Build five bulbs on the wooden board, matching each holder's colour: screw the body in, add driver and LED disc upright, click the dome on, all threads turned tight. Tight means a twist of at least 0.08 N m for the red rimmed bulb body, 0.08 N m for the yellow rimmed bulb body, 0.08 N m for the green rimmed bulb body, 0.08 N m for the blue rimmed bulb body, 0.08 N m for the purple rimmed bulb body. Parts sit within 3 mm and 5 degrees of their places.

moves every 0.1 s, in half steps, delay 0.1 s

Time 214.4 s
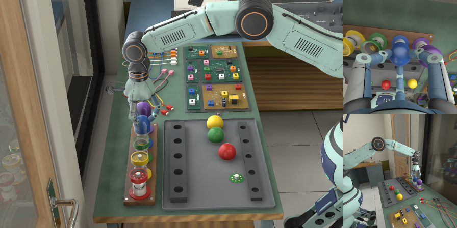C534 R473736594500600500541500591041t500471646i525515646m476514646e555646583

hold
R500502500t500503499i496498499m505497499
R500504500t500501500i499499500m502499500
R500502500t500499500i501501500m499501500
R500498500t500497500i503502500m497502500
R500484500t500495500i504502500m496503500
R500470500t500491500i507504500m492504500
R500476500t500493500m494503500
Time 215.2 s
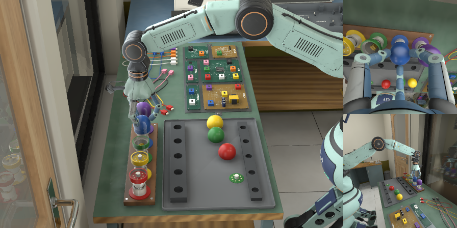C534 R473733594500600500541500591049t500467646i528517646m472517646e556644583

hold
hold
hold
R500482500499492498500t500505500i496497500m505497500
R507464496499484498500t500511500i491494500m510494500
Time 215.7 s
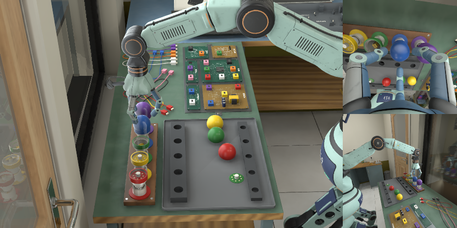C534 R473731594500600500540500592061t500461646i533519646m467519646e556644582

R538470478500476500500t500511500i491494500m510494500
R574490457500470500500m506497500
R592506447500470500500t500504499i495497499m505497499
R594518448500470500500t500503500i497499500m503498500
R593526446499468498500t500503499i496498499m504497499
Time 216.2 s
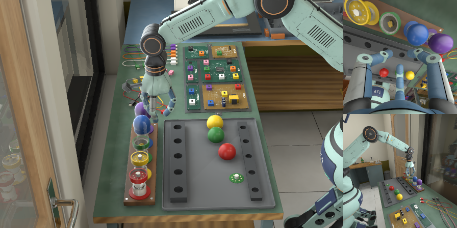C534 R489727584500600500516500599036t500474646i523513646m478513646e566629578

R592528447501468497500t500509497i489494496m511494495
R593530446501468497500t500502500i498499500m503499500
R592530447499470498500t500506498i492496497m508496497
R590532448499470498500t500496502i505503503m494503503
R592532447499468498500
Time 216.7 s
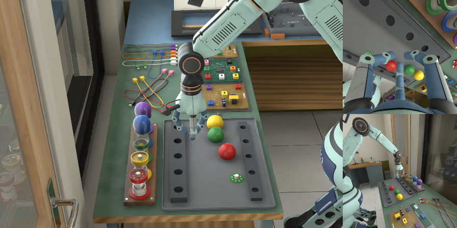C534 R514735570500600500486500599020t500481644i515509644m486508644e579616572

R592534447499468498500
R588536449500470500500
R587540450500470500500
R581544453499470498500
R557544467499474498500
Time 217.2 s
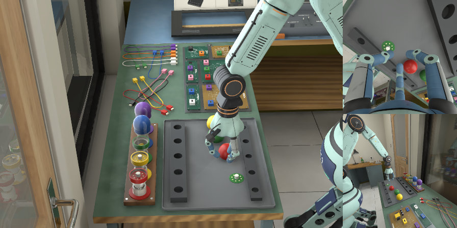C534 R541747554500600501455499589032t500476646i521512647m479512646e587610565

R529540483499482498500
R512526493499490498500
hold
hold
hold
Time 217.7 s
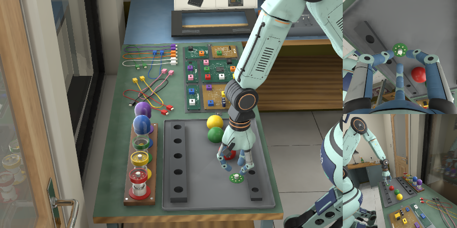C534 R545752552500600500447500585032t500476646i521512647m479512646e585612563

R499522498t500504500i496497500m504498500
R499540498
R498534501t500504500i495497500m504498500
R499518503t500504500i495497500m504498500
R500508500t500504500i495497500m504498500
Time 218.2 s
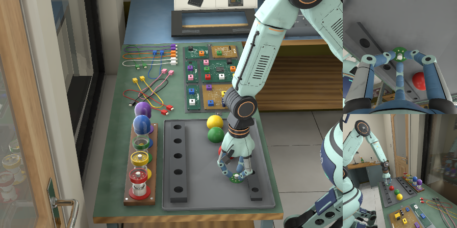C534 R545759552500600500447500585021t500481646i516509647m484509647e579616562

R502506499t500504500i495497500m504498500
Rt500504500i495497500m504498500
Rt500504500i495497499m504498500
R500500500t500504500i495497499m504497500
Rt500499500i498499499m501499499
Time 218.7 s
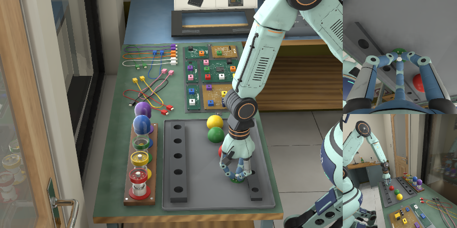C534 R545760552500600500447500585010t500486647i510506647m488507647e579617562

Rt500503498i494497497m505497497
Rt500506496i490495494m509495494
R500498500t500509496i489494493m511494494
R500480500
R495462503
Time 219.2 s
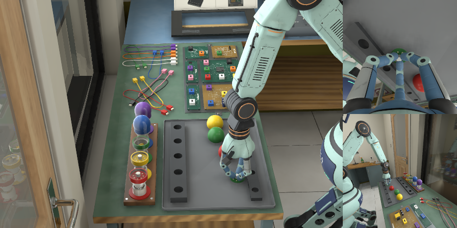C534 R545759552500600500447500585008t500487646i509505646m489506646e579617562

R467452510
R435448519
R416454526
R410462529
R409468530
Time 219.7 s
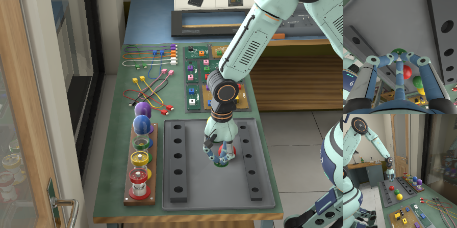C534 R531746556501600500447500585008t500487646i509505646m489506646e583614566

R408472528
R408474528
R408474528
R406474529
R406476529
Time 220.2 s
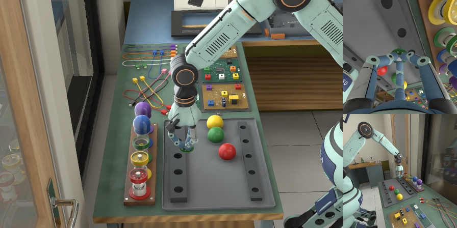C534 R502738565501600500447501585008t500487646i509505646m489506646e572623570

R406478529
R406480529
R406486529
R409494527
R438514520
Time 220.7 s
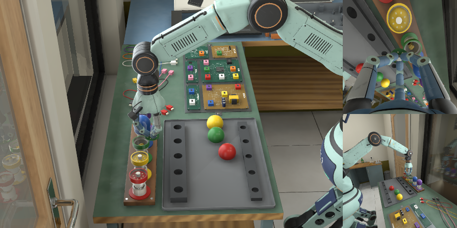C534 R479734572501600500447501585008t500487646i509505646m489506646e561636572

R468528509
R489520502
R497506499
Ri491494495m511495494
hold
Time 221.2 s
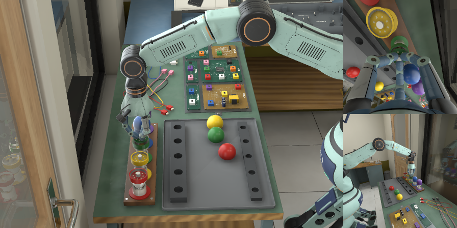C534 R473738574500600500447500585008t500487646i509505646m489506646e554646574

R500502500
R500504500
R500508500
R500512500
R500514500
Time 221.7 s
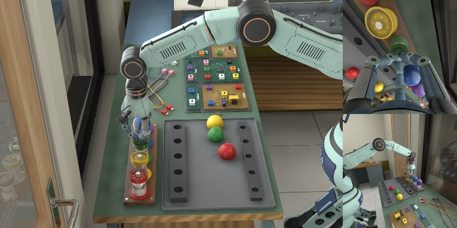C534 R472739574500600500447500585008t500487646i509505646m489506646e554646574

R500512500
R500510500
hold
hold
hold
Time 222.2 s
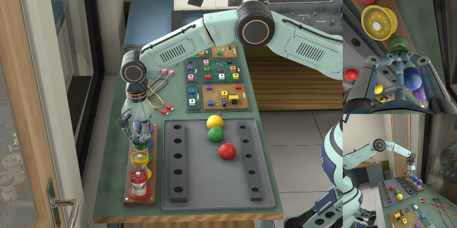C534 R473742574500600500447500585008t500487646i509505646m489507646e554647574

Rt500504498i495497497m505497497
Rt500500501i499500500m501500500
Rt500498500i502501500m498501500
Rt500496500i504502500m497502500
Rt500489499i511507499m491505499
Rt500477500i521513500m481511500
Rt500474500i525515500m477513500
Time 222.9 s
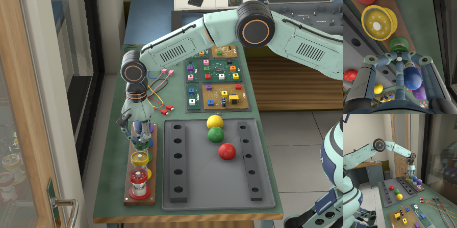C534 R473741574500600500447500585018t500482646i514507646m485509646e554647574

Rt500474501i527516501m477513501
Rt500482501i521512500m481511501
R500502500t500496500i506503500m494504500
Rt500502500i498499500m500500501
hold
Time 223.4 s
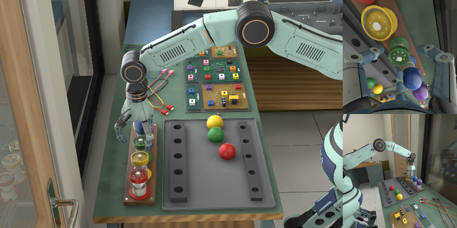C534 R473742574500600500447500585079t500453646i542524646m459524646e554647574

Rm502499500
hold
R500498500
R500494500
R500484500500502500500
R500468500500504500500
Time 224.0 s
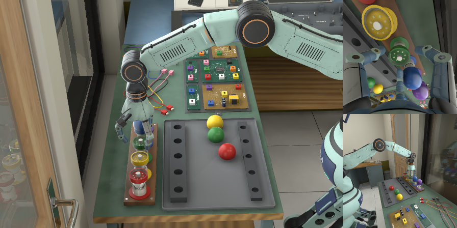C534 R473741574500600500447500585073t500456646i539522646m462522646e554647574

R518464508500506500500
R553470525500508500500
R579482537500510500500
R590496540500510500500
R590508540500510500500
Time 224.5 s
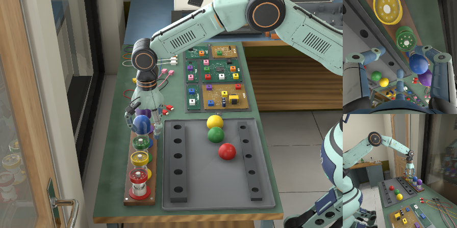C534 R485734580500600500453500588073t500456646i539522646m462522646e565630576

R591512542502510499500
R591514542501510497500
R589514541499510498500
R589516541499510498500
R590520540501510497500
